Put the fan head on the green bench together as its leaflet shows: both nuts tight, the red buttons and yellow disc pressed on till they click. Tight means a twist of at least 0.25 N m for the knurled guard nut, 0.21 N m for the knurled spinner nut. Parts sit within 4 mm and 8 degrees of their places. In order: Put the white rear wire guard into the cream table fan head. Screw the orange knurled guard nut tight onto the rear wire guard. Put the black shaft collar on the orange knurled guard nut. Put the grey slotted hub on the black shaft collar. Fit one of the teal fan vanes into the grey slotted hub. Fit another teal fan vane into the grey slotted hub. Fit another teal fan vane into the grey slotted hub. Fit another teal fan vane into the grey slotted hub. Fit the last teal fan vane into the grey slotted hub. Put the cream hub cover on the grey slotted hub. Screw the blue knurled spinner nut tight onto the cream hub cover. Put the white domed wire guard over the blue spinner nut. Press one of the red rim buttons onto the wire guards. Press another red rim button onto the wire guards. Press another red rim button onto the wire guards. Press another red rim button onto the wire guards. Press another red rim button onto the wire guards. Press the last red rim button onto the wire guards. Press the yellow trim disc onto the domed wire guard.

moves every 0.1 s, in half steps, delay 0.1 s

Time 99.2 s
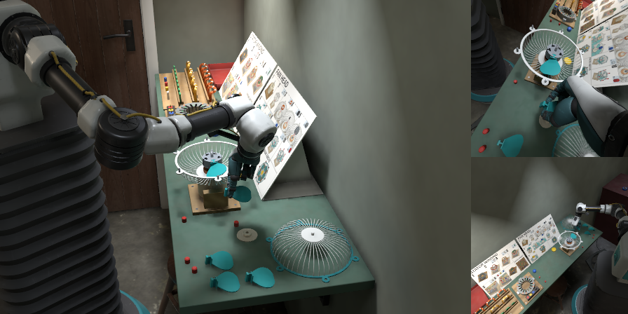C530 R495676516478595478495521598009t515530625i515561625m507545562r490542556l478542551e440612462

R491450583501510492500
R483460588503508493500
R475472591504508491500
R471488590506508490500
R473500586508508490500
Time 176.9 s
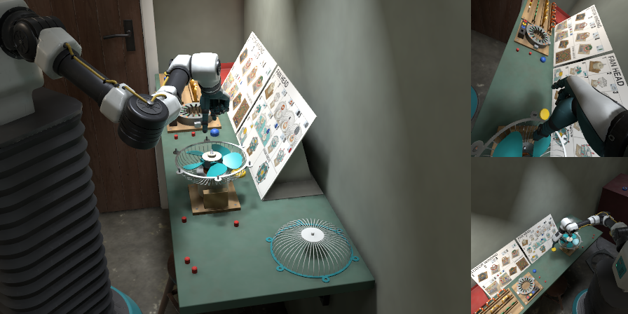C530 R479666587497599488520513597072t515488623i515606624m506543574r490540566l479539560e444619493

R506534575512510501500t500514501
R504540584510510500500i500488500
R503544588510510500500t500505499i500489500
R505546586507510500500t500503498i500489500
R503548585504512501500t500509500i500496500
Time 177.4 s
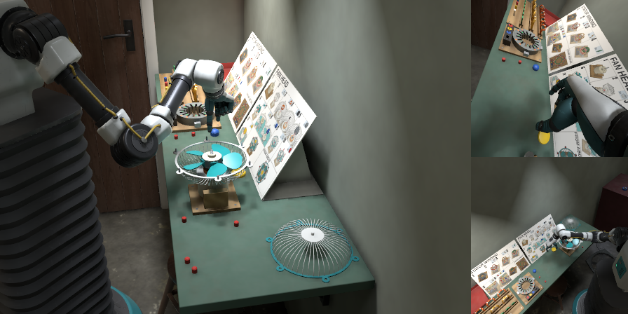C530 R482675607495600498529504596045t516504625i515584626m506543574r490540566l479539560e431650523

R502548587503514500500t500511500i500496500
R497546586501514498500t499500500
R493544588500514497500t500502500i500492499m500500499r500500499l500500499
R490542588498516496500t500503500i500499500m500500501r499500500
R485540589498516493500t500504500r499500500
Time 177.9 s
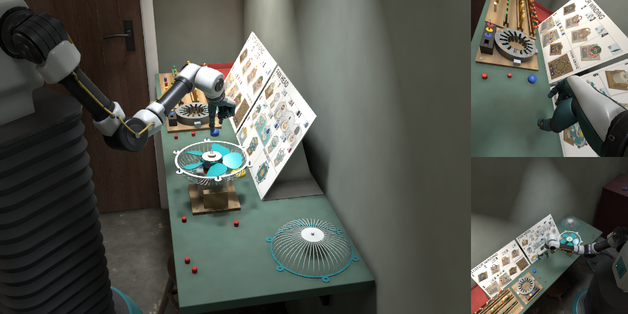C530 R482688631493600500540502591035t515510625i515576626m506543574r490540566l479539560e419656553

R481538591499516492500t500504499m500500501r500500501
R479536587499516492500i500499500
R482530569500514490500t500503500i500501500
R484524551502510491500
R489514527502506494500l500500501
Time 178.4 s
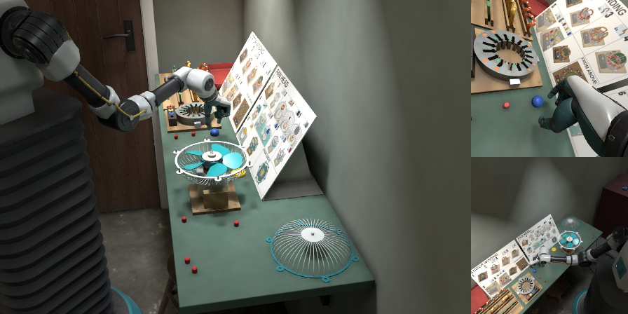C530 R479699654498600499553502585029t515516624i515575626m506543575r490540566l478539559e410651575

hold
hold
hold
R499512494
R502528494500500500500
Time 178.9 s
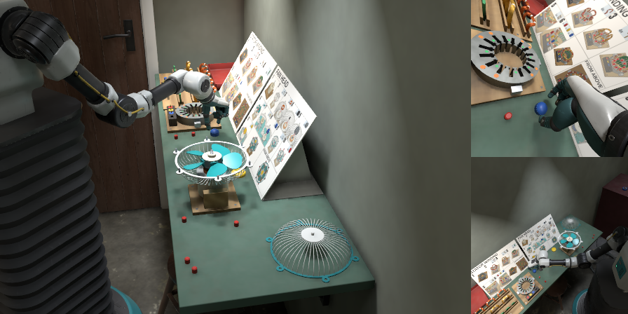C530 R478701658501600500555500583028t515517625i515577626m506543575r490540566l478539560e409650578

R502532494
R498524496
R495512496
hold
hold
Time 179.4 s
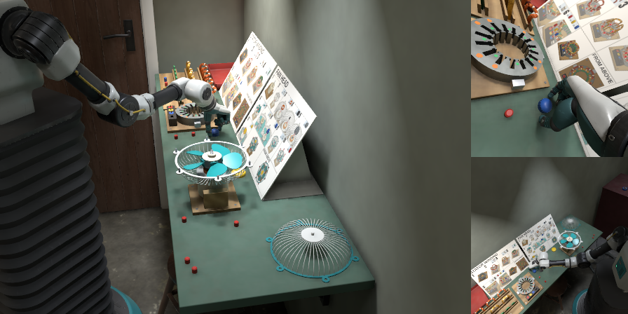C530 R479708657500600500555500583028t515517625i515577626m506543575r490540567l478539560e410649578

R497498498t500505500i500495500
R497500498
R497500498t500505500i500494500
Rt500505500i500494500
Ri500494500
Rt500504500i500494500
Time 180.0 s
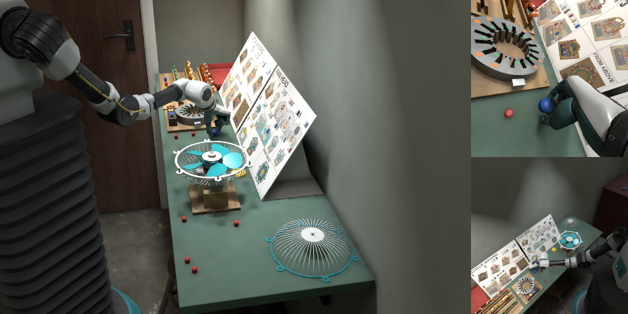C530 R479708657500600500555500583019t515523625i515570626m506543575r490540567l478539560e410649578

Rt500505500i500494500
R494494498t500503499i500496499r500500499l501500499
R494472498t500508498i501491497m500500498r500500498l501500498
R492448497t501514496i502486495m500500497r500500497l501500497
R478434496t501515496m500500497r500500497
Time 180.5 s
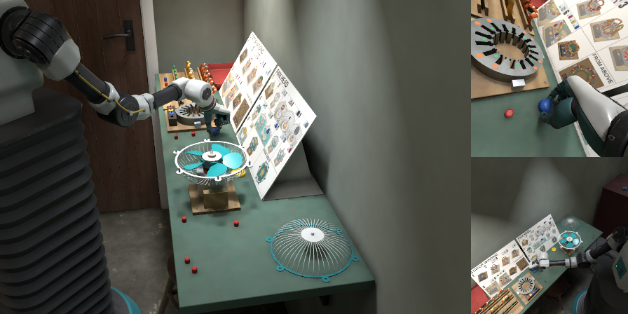C530 R479706657500600500555500583015t515525625i515566626m507543574r490540566l479539559e410649578

R459436491t501516496i502486496m500500497r500500497l501500497
R450450490499500502500t501515496m500500497r500500497
R454468490m500500497r500500497l500500498
R472484494m500500497r500500497l500500498
hold
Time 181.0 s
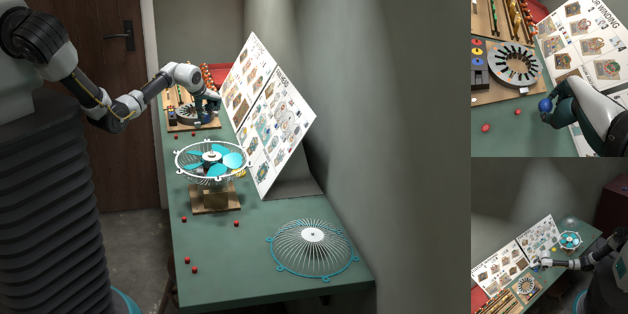C530 R470693655500600500555500583013t516526624i515566625m507544569r490540561l479539555e402653576

Rm500500497r500501497l500501498
hold
Rm500500497l500501498 B500500499
B501496490
Rt500514497m500501498r499501499l500501499 B503490473
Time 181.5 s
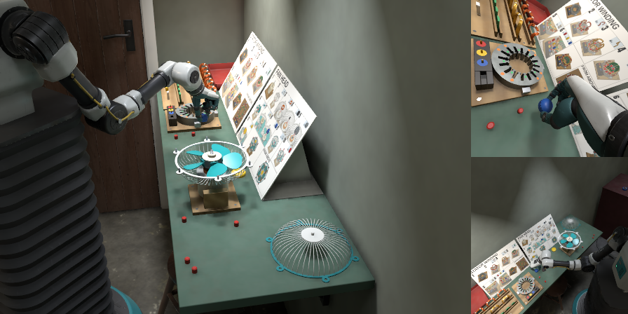C530 R470692655500600500555500583013t516526624i515566625m507544566r490541558l479541553e401654576

B504484456
B505480445
Rm500501499r500501499l500501499 B505479442
B505480446
B504485459
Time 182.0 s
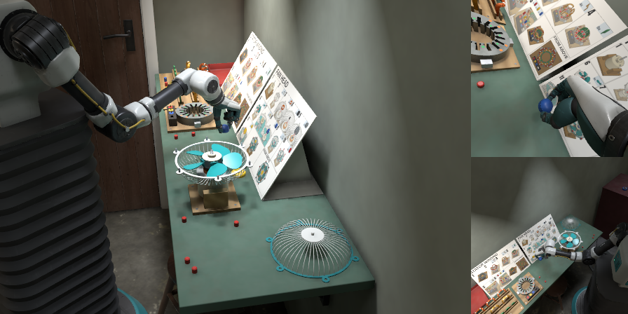C530 R492692629500600500568500573014t515526624i515566625m507545563r490542557l478542551e412653562

B502492476
hold
hold
hold
hold
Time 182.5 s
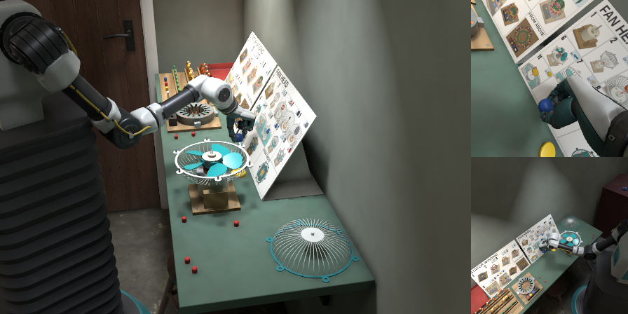C530 R501692616500600500574500567014t515526624i515566625m507545563r490542556l478542551e416653556

hold
hold
hold
hold
hold
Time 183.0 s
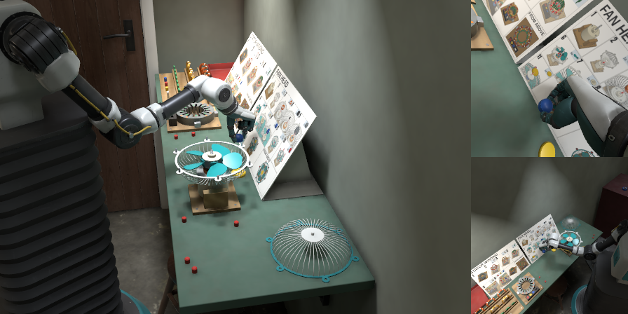C530 R501692615500600500574500567014t515526624i515566625m507545563r490542556l478542551e416653555

hold
R492478473500504500500
R489458445501508503500
R484446426503508503500
R482442416502510505500
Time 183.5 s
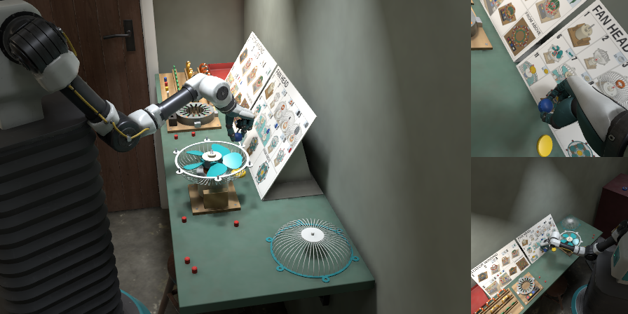C530 R500688610499600500576501565014t515526624i515566625m507545563r490542556l478542551e415655552

R479442413502510505500
R477440412503510503500
R473442410503510503500
R471446409501510503500t502514496r500501500
R468454408500510500500
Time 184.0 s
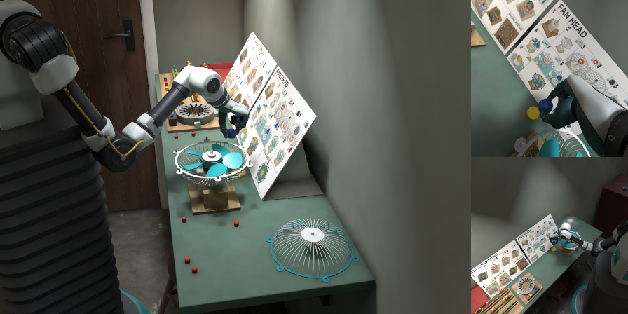C530 R495673587496600504582501558014t515526624i515566625m507545563r490542556l478542551e415661533

R463462404500510500500
R459472402498512499500
R458480406495512496500
R461494423495510496500
R469504441496510498500
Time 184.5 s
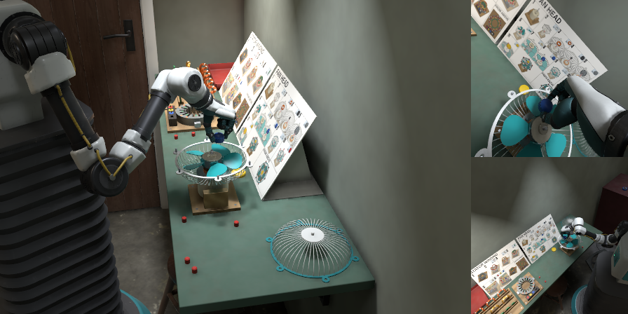C530 R486665561499600503587499549014t516526624i515566625m507545563r490543556l478542551e416659499

R481504468498506499500
R492500492498502499500
R497498501
hold
R496498498
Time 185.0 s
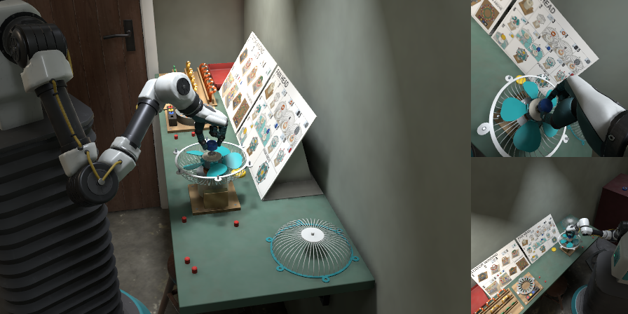C530 R482666553500600501589499545014t516526624i515566625m507545563r490543556l478542551e414654485

R496502498499500502500
R497506501497500503500
R497508501
R497506501
R496504500
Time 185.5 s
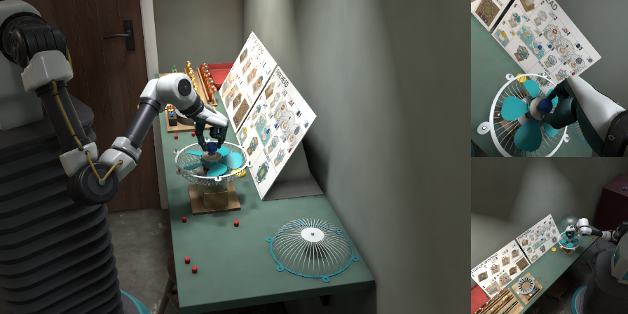C530 R482667553499600500589501545014t516526624i515566625m507545563r490543556l478542551e414655487

R496506500
R498506499
R497504501
hold
R497498501
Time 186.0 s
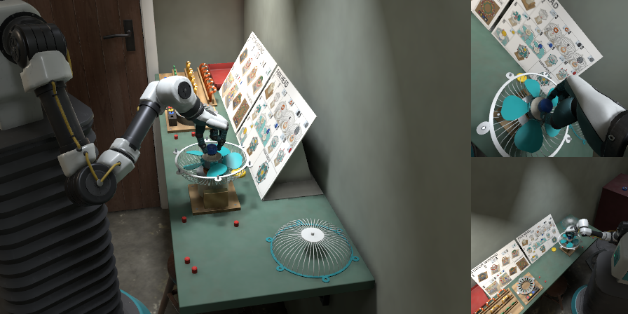C530 R482669553499600500589501545014t516526624i515565625m507545563r490543556l478542551e413656487

hold
hold
hold
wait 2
R496500500501496498500t500512497i501489497
R494502499501494498500t500505499i501495499
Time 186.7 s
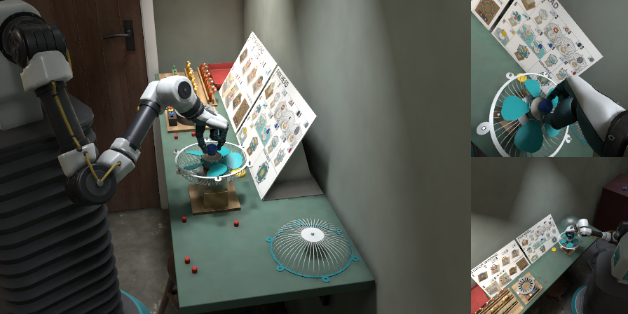C530 R482668553499600500589501545015t516526624i515565625m507545563r490543556l478542551e413656487

R499504493501492498500t500499500i500501500
R509506489500492500500t500497500i500502500
R529504488t500495500i500504500
R539500495t499492500i500509500m500499504r500498503l500498503
R513498514t499493500m500498507r500497504l500499503
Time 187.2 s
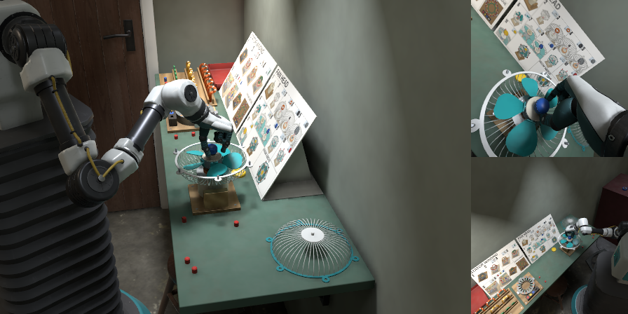C530 R486670552500600500587500550022t515520624i515569625m507545563r490543556l478542551e417650479

R480496533t500495500i500506500m500498507r500498506l500499503
R469496548m499499507l501498505
R468494549l501498505
R447496517t507506500m500500503r500500502
R431498473t504507500r500500502
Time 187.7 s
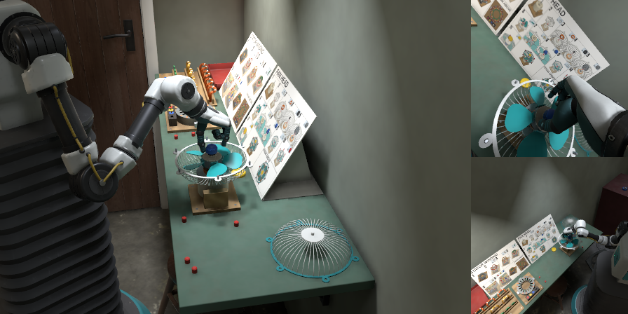C530 R482669560500600501587500550033t514512624i515576625m506543573r490540563l479539558e411661499

R462498451t501505500m500500501r500500502l500500502
R507498453t499503500r500500502
R525500456r500500502
R518500453i498495500
R511498464i499492499
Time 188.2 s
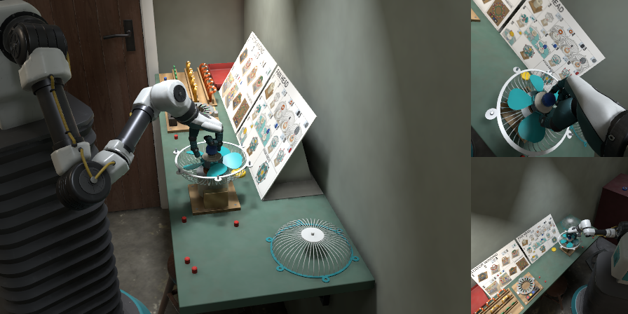C530 R479670550500600500586500550030t515517624i515582626m506543574r490540566l478539560e413649475

R529498497i500492499
R554498527i500498500
R543496542i500501500
R502496542
R472498540i500501500
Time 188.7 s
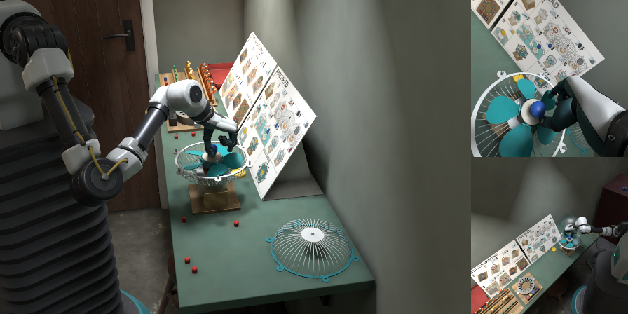C530 R488670553500600500587500550028t513516624i515576625m506543574r490540566l478539560e419649479

R471496548
R465496537t509506501
R438498497t509511500
R439500461t504506500
R483498449t500501500
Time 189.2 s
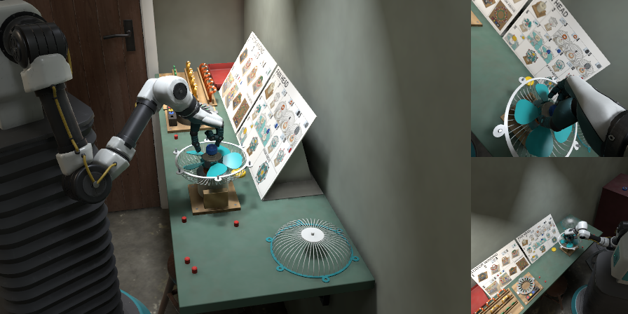C530 R476670558500600500587500550027t517518624i515576625m506543574r490540566l478539560e406662498

R520498454t498499500
R523500456
R513500455i498493500
R517498475t499499500i499492500
R540496508i500493500
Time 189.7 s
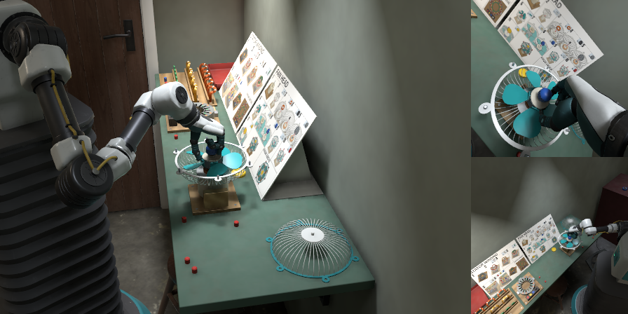C530 R480670547500600500586500550027t516518624i515578626m506543574r490540566l478539560e417640467

R555496534i500499500
R527496544i500501500
R485496541
R468498543
R472498549t507503501
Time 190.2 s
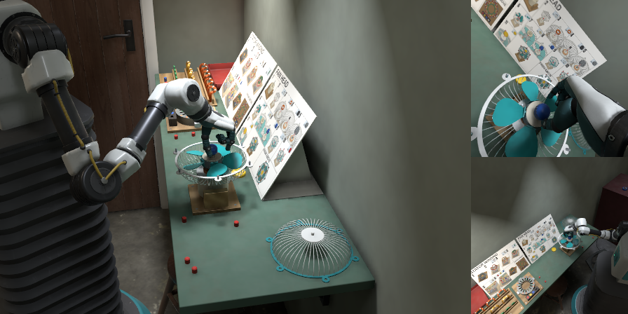C530 R485670555500600500587500550032t508513624i515576626m506543574r490540566l478539560e416654486

R455498524t510508501
R432498482t507510500
R453498452t502503500
R502498451t498500500
R525500456
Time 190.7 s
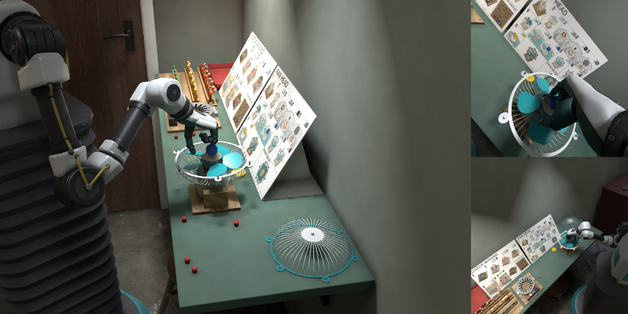C530 R475670555500600501587499550026t517519625i516577626m506543574r490540566l478539560e405660490

R521500452
R513498460i499493499
R530496491i500492499
R553498525i500497500
R542498544i500500501
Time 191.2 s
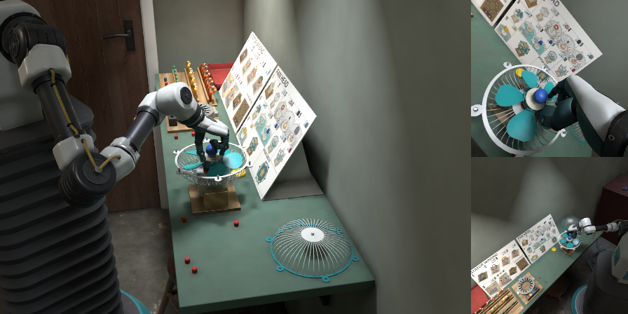C530 R484670548500600500587500550026t515518625i515575625m506543574r490540566l478539560e419639467

R501496544i500501500
R472496540i500501500
R471496546t506502500
R465496537t509506500
R439498500t509510499
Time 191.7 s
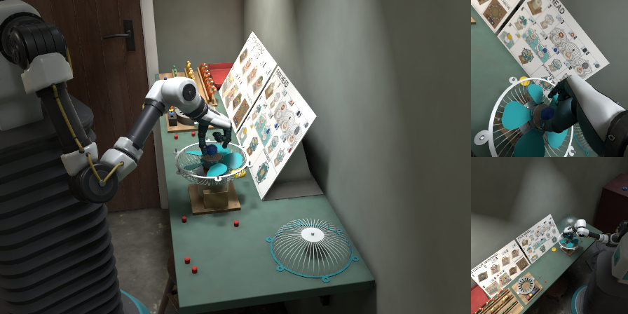C530 R483670559500600501587500550034t512511625i515576625m506543574r490540566l478539560e412660495

R440500461t503505499
R483498449t499500500
R518498453
R523500456
R513500454i498493499
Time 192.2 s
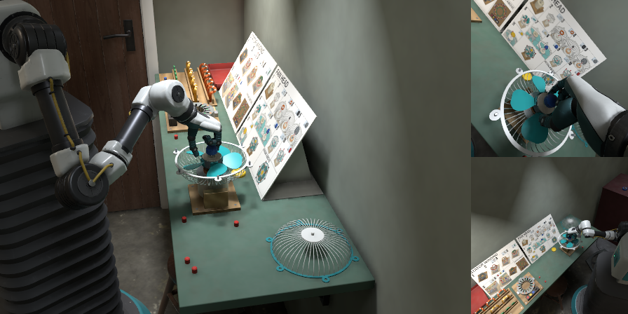C530 R478670552500600500586500550030t515518624i516582626m506543574r490540566l478539560e410653479

R521498476i499492499
R545496513
R553496538i500499500
R518496545i500501501
R480496541
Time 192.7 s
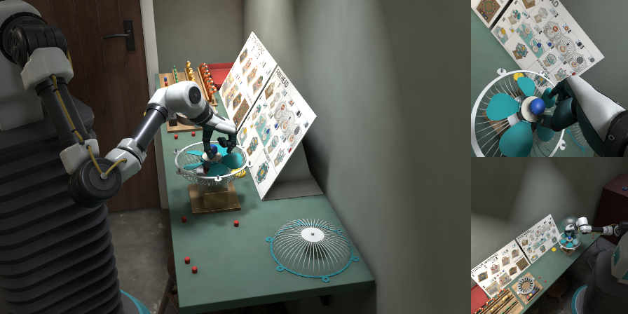C530 R488670552500600500587500550027t515517624i515575625m506543574r490540566l478539560e419647476

R470498544
R473498547t508504501
R472496521t510509500
R467496486t506510500
R473496476t501503500
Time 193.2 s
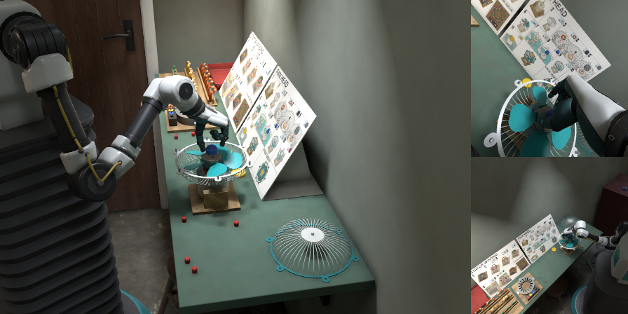C530 R481670560500600500587500550028t516517625i515577626m506543574r490540566l478539560e409662500

Rt498499500
hold
hold
R496498500
hold
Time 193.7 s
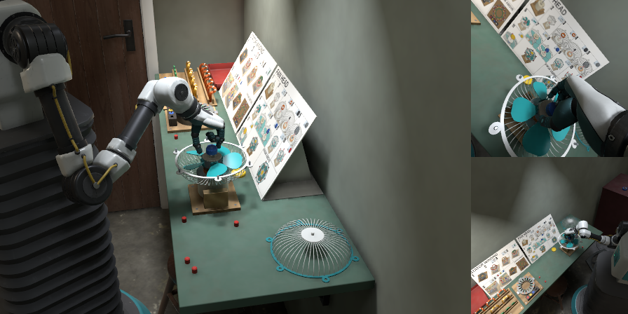C530 R479670557500600500587500550027t515517624i515577626m506543574r490540566l478539560e408661495

R486498496
R466496492
R470496483
R502496470
R523498462
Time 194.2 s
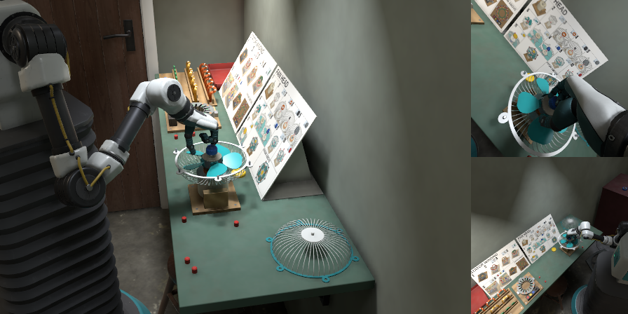C530 R475670555500600500587500550028t515517624i515577626m506543574r490540566l478539560e405660491

R522500455i499498499
R512498453i499493499
R521498476i500492499
R543496512i500494499
R553496538i500499500
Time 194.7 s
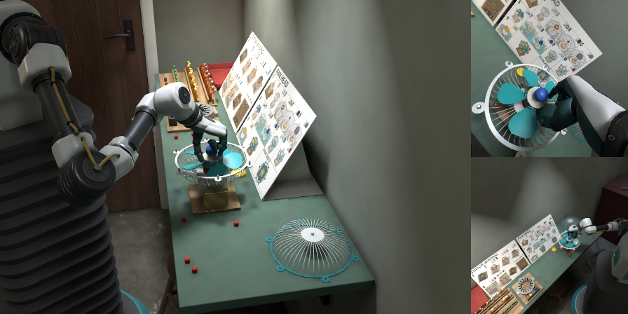C530 R482670547500600500587500550027t515517624i515575625m506543574r490540566l478539560e419637465

R522496546i500501500
R482498542
R469498541
R471496547t509504500
R453496519t510509500
